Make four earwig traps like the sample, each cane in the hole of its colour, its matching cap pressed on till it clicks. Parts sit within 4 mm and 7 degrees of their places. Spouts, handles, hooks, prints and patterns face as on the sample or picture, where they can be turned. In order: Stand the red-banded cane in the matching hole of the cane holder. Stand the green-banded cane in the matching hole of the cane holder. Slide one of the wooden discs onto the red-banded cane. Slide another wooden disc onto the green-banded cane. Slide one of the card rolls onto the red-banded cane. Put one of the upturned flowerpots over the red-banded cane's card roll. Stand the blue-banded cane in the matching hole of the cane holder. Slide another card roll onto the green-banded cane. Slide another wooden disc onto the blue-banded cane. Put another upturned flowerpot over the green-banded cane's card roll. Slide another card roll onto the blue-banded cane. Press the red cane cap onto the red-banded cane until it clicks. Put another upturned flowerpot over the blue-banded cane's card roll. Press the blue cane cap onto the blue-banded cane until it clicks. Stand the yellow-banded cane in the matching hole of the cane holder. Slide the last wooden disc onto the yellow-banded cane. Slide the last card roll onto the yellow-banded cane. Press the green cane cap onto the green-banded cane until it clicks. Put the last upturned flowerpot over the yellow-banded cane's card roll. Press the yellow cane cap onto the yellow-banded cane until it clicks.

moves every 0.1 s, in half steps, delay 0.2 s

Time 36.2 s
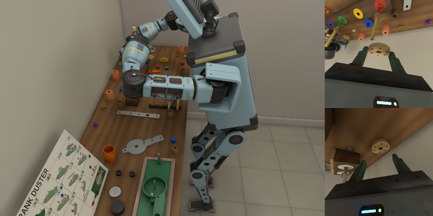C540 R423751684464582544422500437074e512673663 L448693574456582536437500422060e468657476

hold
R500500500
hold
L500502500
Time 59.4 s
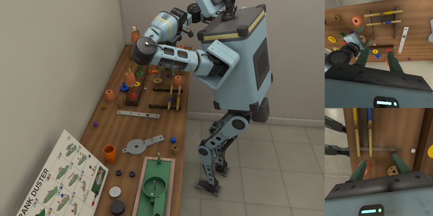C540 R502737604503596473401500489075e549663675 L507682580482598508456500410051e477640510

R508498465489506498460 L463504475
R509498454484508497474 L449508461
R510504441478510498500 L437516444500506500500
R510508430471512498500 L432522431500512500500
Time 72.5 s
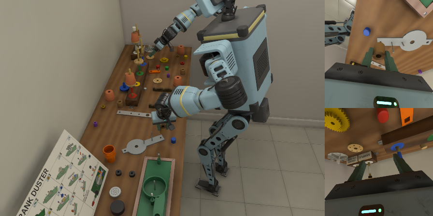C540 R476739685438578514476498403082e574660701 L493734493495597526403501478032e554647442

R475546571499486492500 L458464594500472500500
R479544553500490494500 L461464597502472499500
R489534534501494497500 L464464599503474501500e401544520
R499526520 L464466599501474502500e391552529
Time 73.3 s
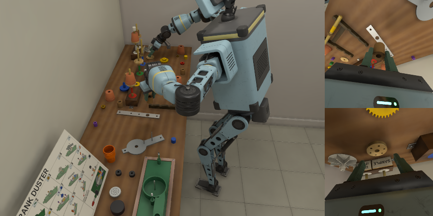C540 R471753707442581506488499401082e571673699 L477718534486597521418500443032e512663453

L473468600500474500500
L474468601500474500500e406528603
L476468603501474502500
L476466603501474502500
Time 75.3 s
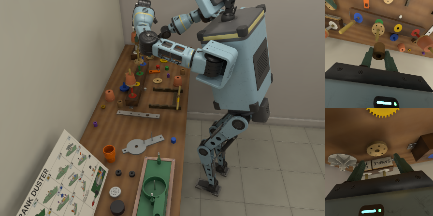C540 R471753707442582506488499401082e571673699 L458687636475597502488499401032e481654560

hold
hold
L498512501
L498524501
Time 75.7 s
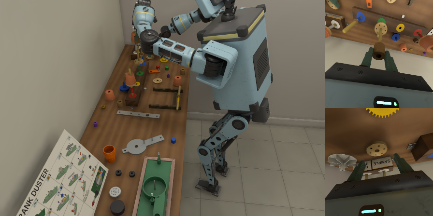C540 R471753706442582506488499401082e571673699 L458687636474597503488499401032e481654560

L498536501
L500542500
L500542500
L500536500
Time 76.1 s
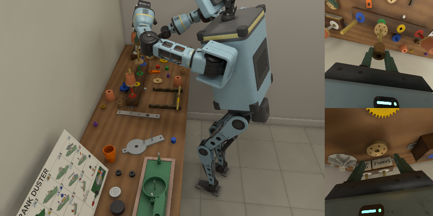C540 R471753706442582506488499401082e571673699 L457693637474597503488499401032e480658559

L500536500e498512494
L500546500
R500508500 L500558500
R500520500 L500570500
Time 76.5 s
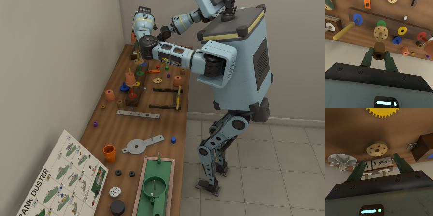C540 R471753707442581506488499401082e571672699 L457701637474597503488499401032e480662558

R498526501 L500566500
R498530501 L500558500
R502530499499500498500 L500544500
R501520502 L500526500
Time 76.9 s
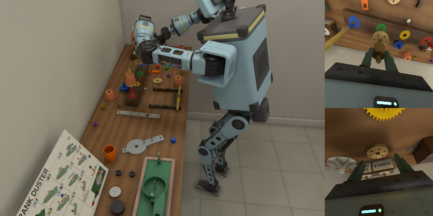C540 R471757707442582506488499401082e570676698 L457715637474597503488499401032e479670558

R500510500 L500512500
hold
hold
R500500500500500500474 L500500500500502500519
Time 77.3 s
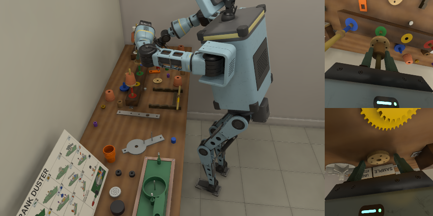C540 R471761707443582506488499401082e569679697 L457720636474597503488500401032e479672557

hold
L500500500500500500500
hold
hold
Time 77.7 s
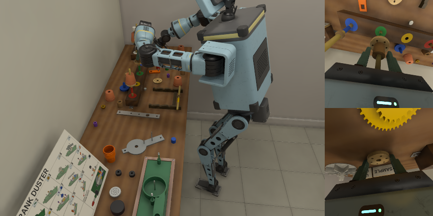C540 R471761707443582506488499401060e569679697 L457720636474597503487499401051e479672557

R500500500500500500494
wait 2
R500488500 L489498500
R500474500 L475494501
R499456496e503462509 L455486500501504502500
R497442492 L438480495501510502523e498480501
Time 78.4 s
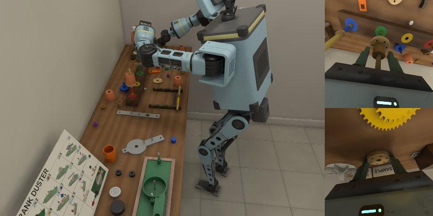C540 R471759707443582506488499401060e570677698 L456720636474597503487499401051e479672558

R495420487500502500500 L420476480500518504500
R495406481500504500500 L412472464501524508500
R493400475500504500500 L412476447503526508500
R492398473500504500500e504434499 L416478435503528508500
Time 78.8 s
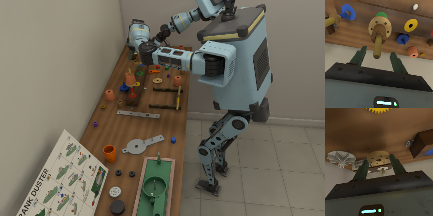C540 R470745705443582507487499401060e571665700 L441715634472596505478499403074e478668555

R491398469500504500500e500434494 L424484426503528508500
R489398464500504500500e498438490 L432490419503528509500
R489404459499504498500e497446486 L442502413503528508500
R485402454500504500500e493448481 L448510411505528507500
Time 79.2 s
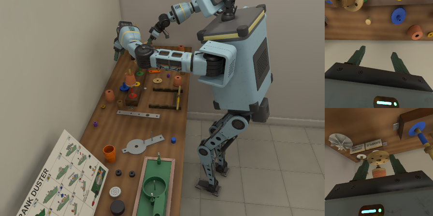C540 R468723698443582508484499401060e572652699 L424711620469594514458500409074e473668540

R484408444500504500500e488448474 L456522410505526507500
R483420438500504500500e482450468 L466538408505526507500
R481432426500504500500 L477552415504528505500
R479448420500504500500 L487566424504528505500
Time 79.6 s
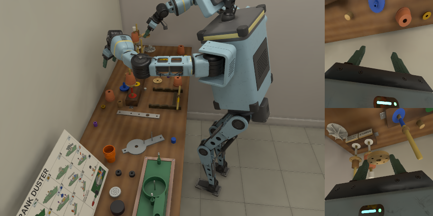C540 R465704688443582510481499402060e570640694 L413715601468592523441500419074e472672520

R480472422500504500500 L497580441507526506500
R483488436 L507588455507524506500e517534443
R487496454 L510582471503518503500
R491498471 L511566483503512501500
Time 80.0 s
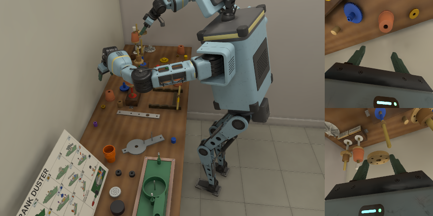C540 R461694672444582512478499403060e564635686 L411730586470589533426500433074e475679505

R497504486 L508550493
L503532497
L502514499
hold
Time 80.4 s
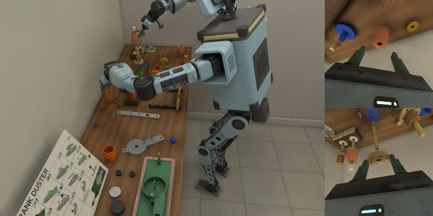C540 R459694666444582512478499403060e562635684 L413743583472589537421501439074e477684502

hold
hold
R500510500
R500520500
